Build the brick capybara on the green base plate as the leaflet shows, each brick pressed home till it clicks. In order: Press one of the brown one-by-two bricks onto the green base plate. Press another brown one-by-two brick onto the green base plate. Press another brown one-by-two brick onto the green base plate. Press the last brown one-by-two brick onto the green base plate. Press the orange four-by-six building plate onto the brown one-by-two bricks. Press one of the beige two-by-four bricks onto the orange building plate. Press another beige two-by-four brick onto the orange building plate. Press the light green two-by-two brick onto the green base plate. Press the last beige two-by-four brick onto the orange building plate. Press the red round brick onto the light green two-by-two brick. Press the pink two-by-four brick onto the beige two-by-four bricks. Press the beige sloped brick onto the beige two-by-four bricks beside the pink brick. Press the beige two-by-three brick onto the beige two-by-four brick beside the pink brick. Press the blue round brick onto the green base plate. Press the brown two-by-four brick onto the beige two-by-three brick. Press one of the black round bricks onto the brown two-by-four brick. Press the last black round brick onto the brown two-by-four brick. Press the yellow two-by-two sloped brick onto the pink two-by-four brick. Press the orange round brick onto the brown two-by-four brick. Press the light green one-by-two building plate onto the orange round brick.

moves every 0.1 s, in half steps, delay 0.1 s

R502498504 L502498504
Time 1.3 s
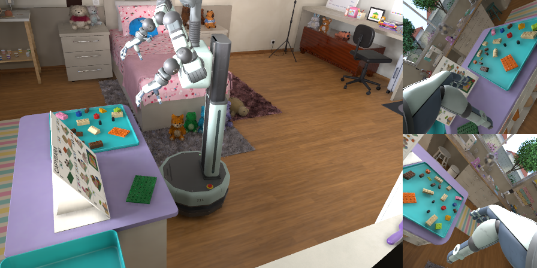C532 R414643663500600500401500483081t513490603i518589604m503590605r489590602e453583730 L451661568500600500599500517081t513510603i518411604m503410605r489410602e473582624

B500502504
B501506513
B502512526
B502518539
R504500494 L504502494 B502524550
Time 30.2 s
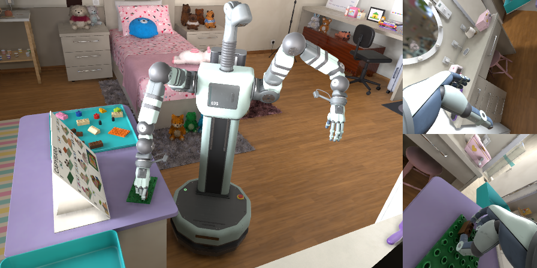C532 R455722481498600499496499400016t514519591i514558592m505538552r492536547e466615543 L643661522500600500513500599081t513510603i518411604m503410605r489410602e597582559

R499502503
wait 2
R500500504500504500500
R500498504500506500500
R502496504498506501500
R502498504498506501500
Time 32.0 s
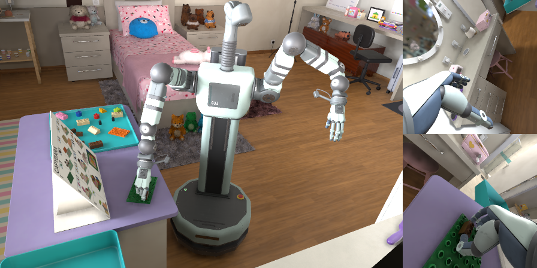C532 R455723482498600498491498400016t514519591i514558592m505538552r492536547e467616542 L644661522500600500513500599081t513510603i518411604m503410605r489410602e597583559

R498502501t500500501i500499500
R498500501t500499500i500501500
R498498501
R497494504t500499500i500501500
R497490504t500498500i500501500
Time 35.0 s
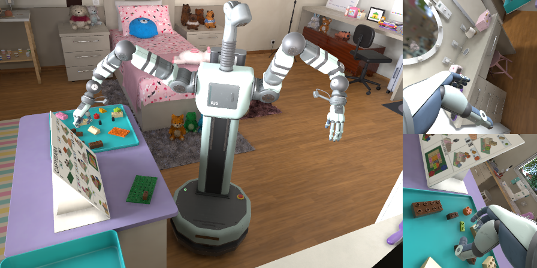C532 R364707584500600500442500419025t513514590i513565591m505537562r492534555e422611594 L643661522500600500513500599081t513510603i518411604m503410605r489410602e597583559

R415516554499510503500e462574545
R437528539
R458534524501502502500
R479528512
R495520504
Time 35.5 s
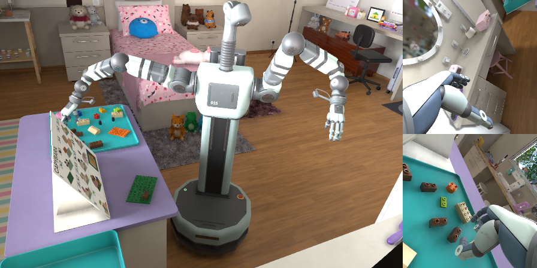C532 R345714595500600500437500422025t513514590i513565591m505537562r492534555e413629605 L643661522500600500513500599081t513510603i518411604m503410605r489410602e597583559

R501508502
hold
R501498502
hold
R503500501
R504506503
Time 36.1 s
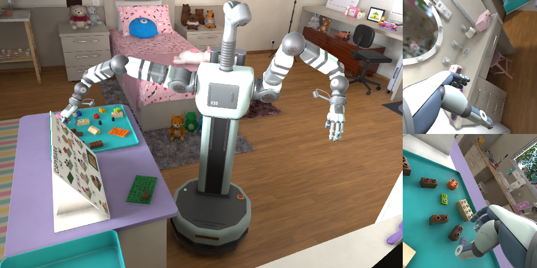C532 R345717596500600500437500422025t513514590i513565591m505537562r492534555e412632607 L643661522500600500513500599081t513510603i518411604m503410605r489410602e597583559

R504514505
R504526505500502500500
R504532503
R504526503
R503514501
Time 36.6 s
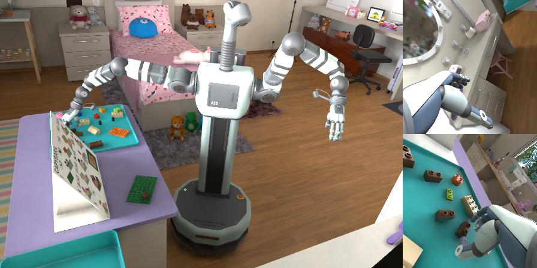C532 R346723596500600500436500423025t513514590i513565591m505537562r492534555e412635608 L643661522500600500513500599081t513510603i518411604m503410605r489410602e597583559

R503506501
hold
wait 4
R503496501
hold
hold
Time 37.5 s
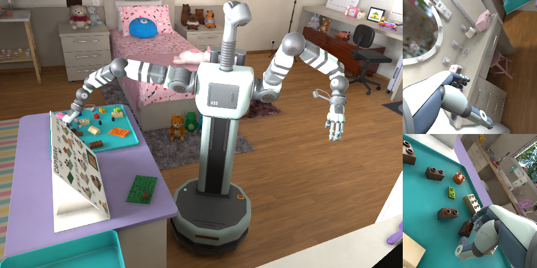C532 R346724596500600500436500423025t513514590i513565591m505537562r492534555e412636608 L643661522500600500513500599081t513510603i518411604m503410605r489410602e597583559

R503498501
hold
Rt500501500i500498500
Rt501504500i501495500
hold
Ri501495500
Rt500502500i500495500
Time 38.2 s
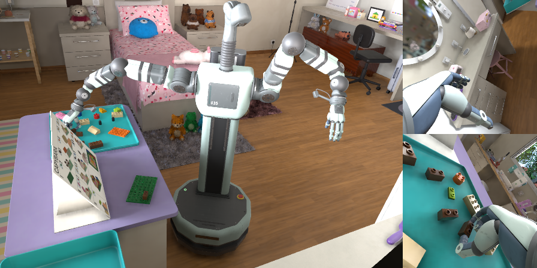C532 R346724596500600500436500423019t514517590i514561591m505537562r492534555e412636608 L643661522500600500513500599081t513510603i518411604m503410605r489410602e597583559

Rt500502500i500495500
Rt500500499i500498499
Rt500503499i501496498m500500498r500500498
R503496501t500507498i501494497m500500497
R503486501r500500497
R503470501t500508498i501491497m500500497
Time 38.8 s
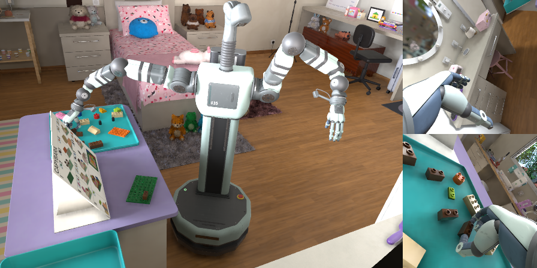C532 R346724596500600500436500423017t514518590i514558591m505537560r492534554e412636608 L643661522500600500513500599081t513510603i518411604m503410605r489410602e597583559

R509448500t501508498r500500498
R520428495500498500500m500500497r500500498
R550432485500496500500r500500498
R582450472500492500500
R606472463500488500500m500500498r500501498
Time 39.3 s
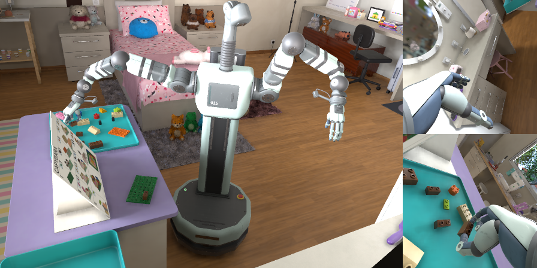C532 R351710594499600500437499422016t514519591i514558592m505537556r492534550e415624601 L643661522500600500513500599081t513510603i518411604m503410605r489410602e597583559

R616490456499486498500
R616500450499486498500e539454448
R614502441499484498500t500507497m500501498r500501498
R610500434501484497500
R605500428501484497500
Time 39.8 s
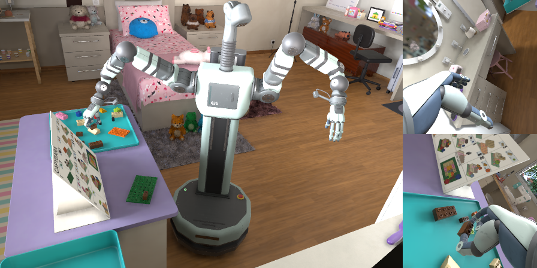C532 R381707580499600499448499415017t514519591i514558592m505537554r492535548e426609585 L643661522500600500513500599081t513510603i518411604m503410605r489410602e597583559

R599500420500484500500
R592500414500484500500
R585500409499484498500
R580500402499486498500
R570500396499486498500
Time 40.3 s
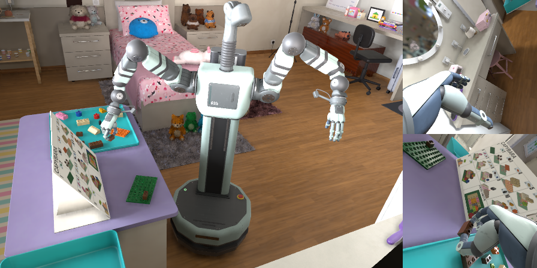C532 R407707557499600499462499408017t514519591i514558592m505538553r492536547e441602568 L643661522500600500513500599081t513510603i518411604m503411605r489410602e597583559

R564500392500484500500
R559500390500484500500
R556498389499484498500
R555498387499484498500e573518454
R553500388498486501500
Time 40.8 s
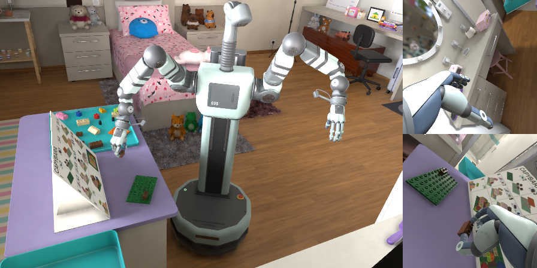C532 R425707526500600500476500403017t514519591i514558592m505538553r492536547e462602553 L643661522500600500513500599081t513510603i518411604m503410605r489410602e597583559

R553500388498486501500
R553502388500486500500
R547506398500488500500
R542514411497490499500
R533522434
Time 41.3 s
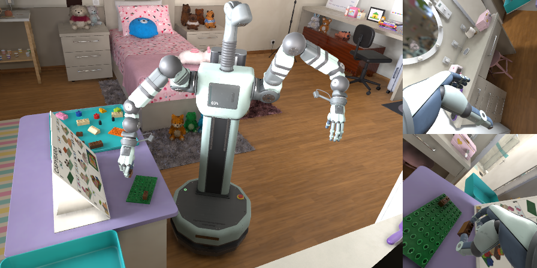C532 R439708494500600500489500401017t514519591i514558592m505538553r492536547e477609544 L644661522500600500513500599081t513510603i518411604m503410605r489410602e597582559

R522528454498498501500
R511526477
R502520495
R499512503
hold
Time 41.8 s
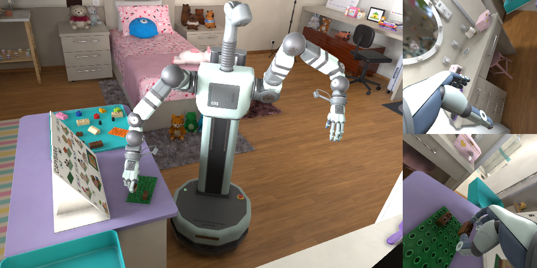C532 R444714483500600499491499400017t514519591i514558592m505538553r492536547e478616540 L644661522500600500513500599081t513510603i518411604m503410605r489410602e597582559

hold
hold
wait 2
R496498502
hold
hold
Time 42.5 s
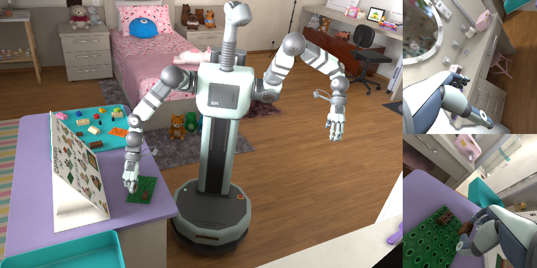C532 R444715483500600499491499400017t514519591i514558592m505538553r492536547e478617539 L643661522500600500513500599081t513510603i518411604m503410605r489410602e597582559

Rt499507497
hold
R499500503
R499508503502498499500
R498518501
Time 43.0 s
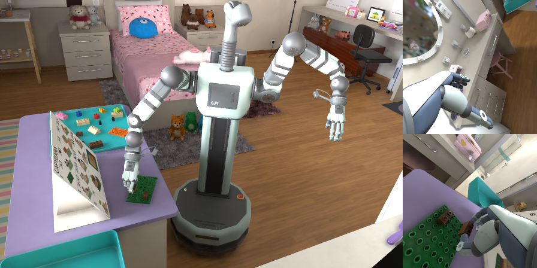C532 R444715483500600499491499400017t514519591i514558592m505538553r492536547e478617539 L644661522500600500513500599081t513510603i518411604m503410605r489410602e597582559

R496524502
R496524502
R498518501500498500500
R499510503
R499504503
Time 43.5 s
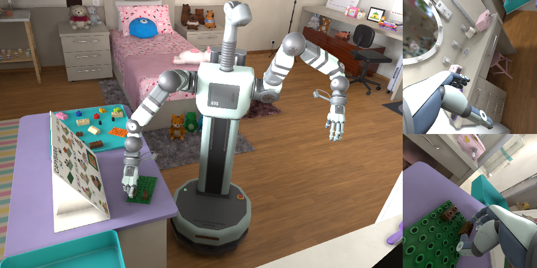C532 R443721483500600500493500400017t514519591i514558592m505538553r492536547e476621538 L643661522500600500513500599081t513510603i518411604m503410605r489410602e597582559

hold
R501502502
hold
hold
hold
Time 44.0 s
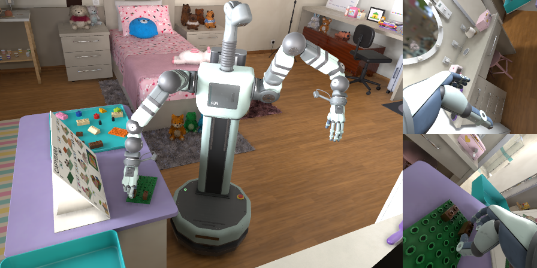C532 R443722483500600500493500400017t514519590i514559592m505538553r492536547e476622538 L643661522500600500513500599081t513510603i518411604m503410605r489410602e597582559

R499498503t500511496i503487494
R499496503499502498500t500512496i503486494
R498496501497502499500
R498498501497502499500
R499500503
R499504503
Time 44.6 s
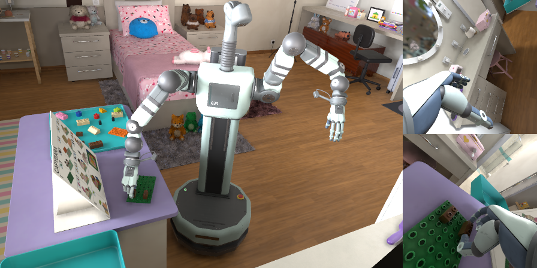C532 R443721483501600499492499400017t513519591i516558592m505538553r492536547e476621538 L643661522500600500513500599081t513510603i518411604m503410605r489410602e597582559

R499508503
R501512502
R501514502
R501512502500500500500
R499512503
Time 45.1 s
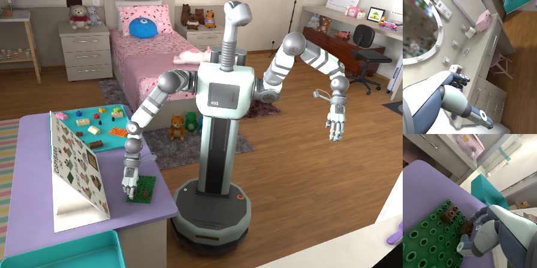C532 R443723483501600499491499400017t513519590i516558592m505538553r492536547e475623537 L644661522500600500513500599081t513510603i518411604m503410605r489410602e597582559

R498514501
Rt502512496
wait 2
R499508503t501506499i500493498
R498502501t499500500i500499500
R498500501t500499500i500501500
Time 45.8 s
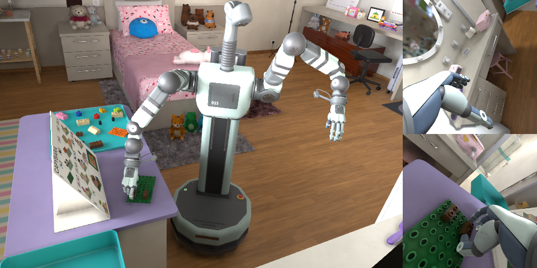C532 R443723483500600498491498400017t513519590i516558592m505538553r492536547e475623537 L644661522500600500513500599081t513510603i518411604m503410605r489410602e597583559

R498498501t500499500
R499494503t500499500i500501500
R499490503t500498500i500501500
R501482502t499494500i500505500
R500472504i499506500m500499504r500499504
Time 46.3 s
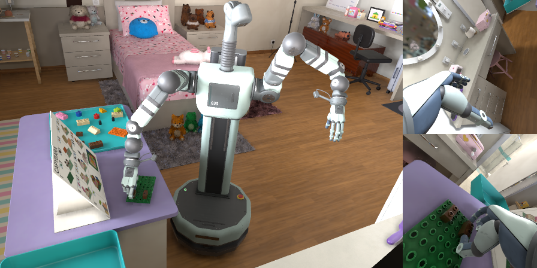C532 R443722483501600499491499400020t513517590i516560592m505538553r492536547e475622538 L643661522500600500513500599081t513510603i518411604m503410605r489410602e597582559

R494454512500502500500t500498500i498504500m500500505r500498505e512470512
R488440526500506500500m500500505r500498506e516458519
R475446559500514500500t501501500m500500505r500499505
R461460590500522500500m500499504
R453478606500528500500m500499503
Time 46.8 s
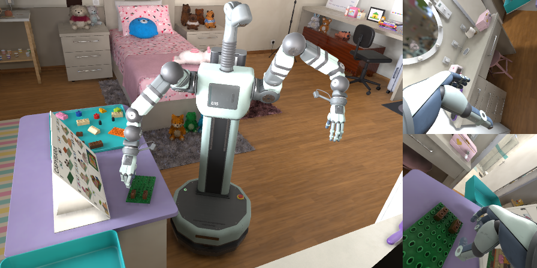C532 R440710489500600499486499401026t513513590i514565592m505537559r492533553e478612542 L644661522500600500513500599081t513510603i518411604m503410605r489410602e597583559

R450492614500534500500
R449496615500536500500
R446496614502534499500
R442496612503534501500e462486518
R437496610501534502500e456492519
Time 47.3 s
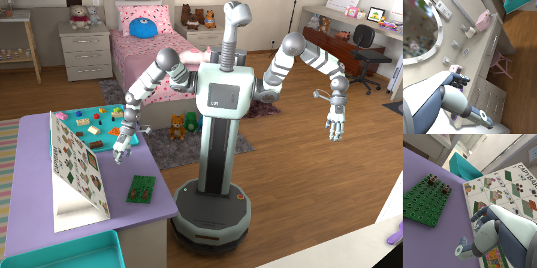C532 R427707520500600499456499410025t513513590i514565592m505536562r492533555e472602550 L643661522500600500513500599081t513510603i518411604m503410605r489410602e597583559

R431496606500536500500
R427498603500536500500
R423498599500534500500
R419498594502534499500
R411498589502534499500
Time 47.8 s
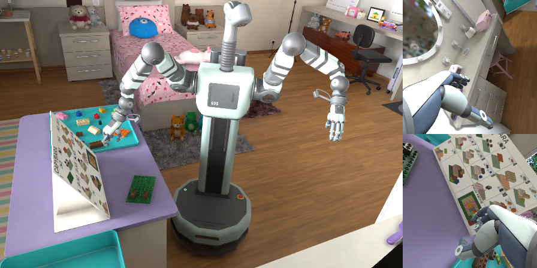C532 R408706549500600499428499430025t513513590i514565592m505536562r492533555e455600558 L643661522500600500513500599081t513510603i518411604m503410605r489410602e597583559

R407496584501534502500
R403498579501536502500
R400498574500536500500
R398498570500534500500
R400502570501534502500
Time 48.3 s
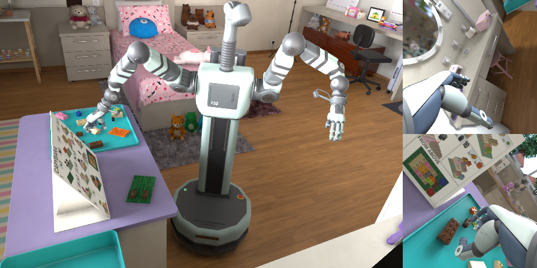C532 R382706572500600500409500458025t513513590i514565592m505536562r492533555e440604567 L643661522500600500513500599081t513510603i518411604m503410605r489410602e597583559

R409510565501528502500
R422518555500520500500
R444530540498512501500
R466536525499506503500
R484530512
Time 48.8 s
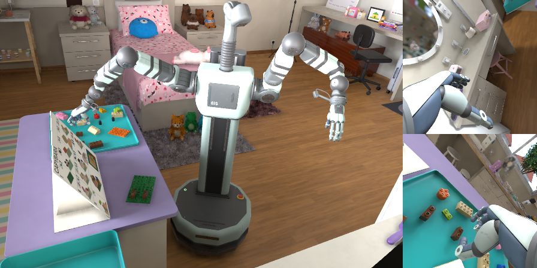C532 R359711588501600500402501480025t513513590i514565592m505536562r492533555e427613576 L643661522500600500513500599081t513510603i518411604m503410605r489410602e597583559

R497520504
R503510501
hold
hold
hold
hold
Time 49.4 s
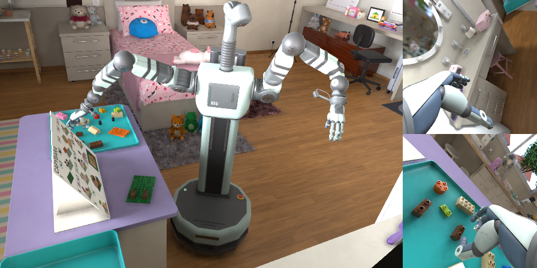C532 R356716590500600500402500481025t513513590i514565592m505536562r492533555e423618578 L643661522500600500513500599081t513510603i518411604m503410605r489410602e597583559

R503496501
R504496500
hold
hold
hold
R502508504500502500500
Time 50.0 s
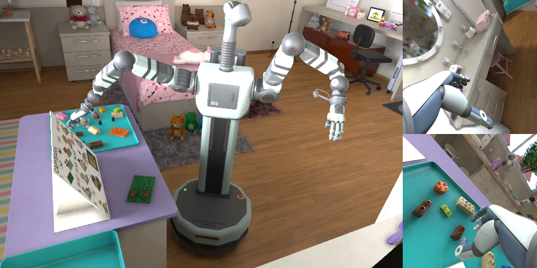C532 R357716590500600500402500480025t513513590i514565592m505536562r492533555e424617578 L643661522500600500513500599081t513510603i518411604m503410605r489410602e597583559

R501516506
R500526504
R501532502500502500500
R502526504
R502516504
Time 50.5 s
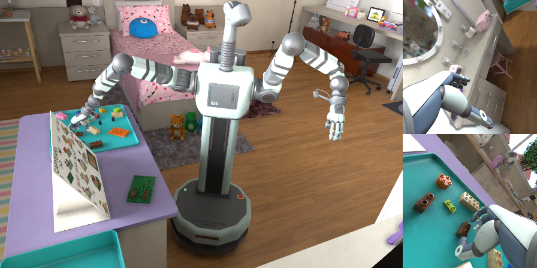C532 R357723590500600500402500482025t513513590i514565592m505536562r492533555e422621579 L643661522500600500513500599081t513510603i518411604m503410605r489410602e597583559

R501506502
hold
hold
Rt500501500i500498500
Rt500504500i500495500
Rt501504500
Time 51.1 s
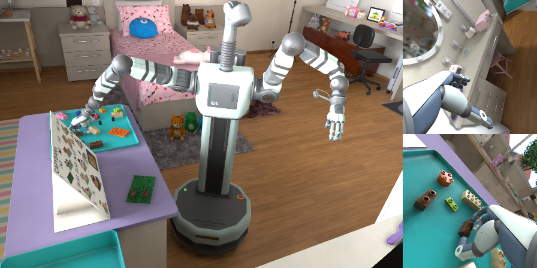C532 R356724590500600500402500482024t513514590i514564592m505536562r492533555e421622579 L643661522500600500513500599081t513510603i518411604m503410605r489410602e597583559

R503498501i501495500
Rt501502500i501495500
Rt500502500i500495500
Rt499499500i500499499
Rt500503499i501496498m500500499r500501499
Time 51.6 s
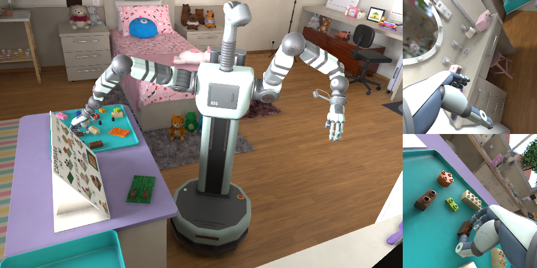C532 R357724590500600500402500482018t514517591i514558592m505536562r492533555e421622579 L643661522500600500513500599081t513510603i518411604m503410605r489410602e597583559

Rt500507498i501494497m500500497r500500497
hold
R501496502t501508498i501491497m500500497r500500498
R501484502m500500497r500500498
R503468501r500500498
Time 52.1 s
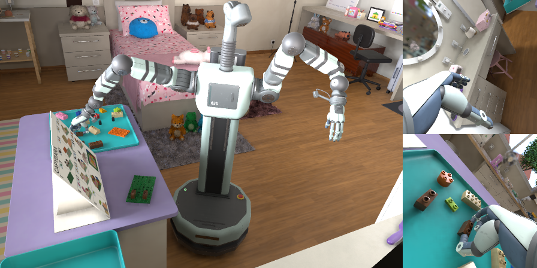C532 R357724590500600500402500482016t514518591i514558591m505537558r492534552e421622579 L643661522500600500513500599081t513510603i518411604m503410605r489410602e597583559

R509444496500498500500m500500497r500500498
R521428488500494500500
R552434469500486500500m500500498r500501498
R580452449500476500500
R597474434500468500500m500501498r500501498e555462458
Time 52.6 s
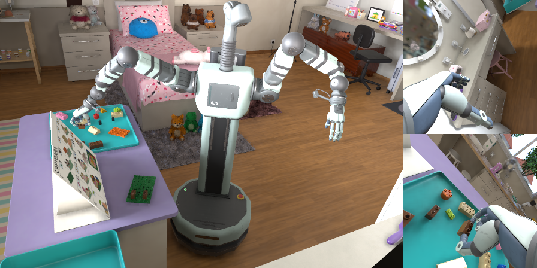C532 R364709585500600500403500474016t514519591i514558592m505537555r492534549e429612575 L643661522500600500513500599081t513510603i518411604m503410605r489410602e597583559

R604492426500462500500e550472461
R605500423499458498500e548476466
R604500422499458498500e550480470
R603500418499460498500r500501499e552482469
R599500415500460500500
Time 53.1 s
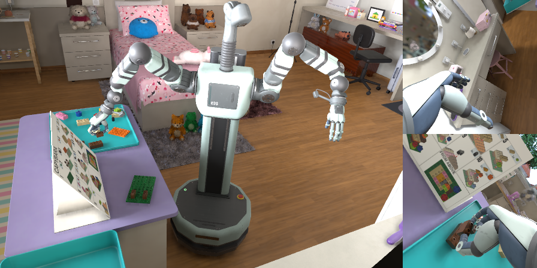C532 R393707563500600500419500441017t514519591i514558592m505538553r492535547e443603564 L643661522500600500513500599081t513510603i518411604m503411605r489410602e597583559

R598502413500460500500
R597502412499460498500
R593500411501458497500
R592500410500458500500
R591502408500460500500
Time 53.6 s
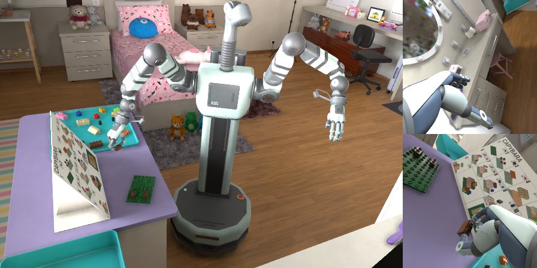C532 R419707538500600500449500414017t514519591i514558592m505538553r492536547e460600555 L643661522500600500513500599081t513510603i518411604m503410605r489410602e597582559

R590502406499460498500
R590502406499460498500
R589502409499460498500e564518476
R584506416500466500500
R575514425500474500500
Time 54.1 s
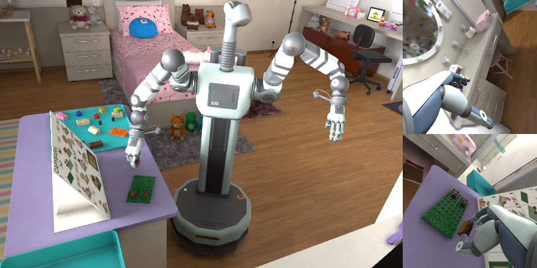C532 R444708511500600500485500401017t514519591i514558592m505538553r492536547e478603548 L643661522500600500513500599081t513510603i518411604m503410605r489410602e597583559

R558524441499482498500
R538530460497490499500
R517528481
R506522495
R500510500
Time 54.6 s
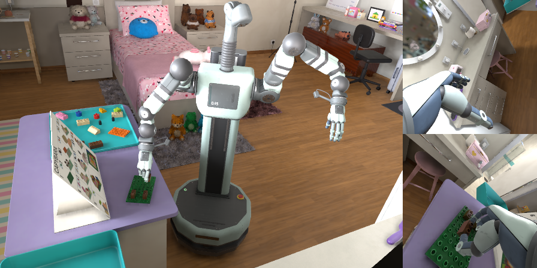C532 R456714499500600500496500400017t514519591i514558592m505538553r492536547e487610543 L644661522500600500513500599081t513510603i518411604m503410605r489410602e597583559

hold
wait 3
R497500504t499507497
R495500503
hold
hold
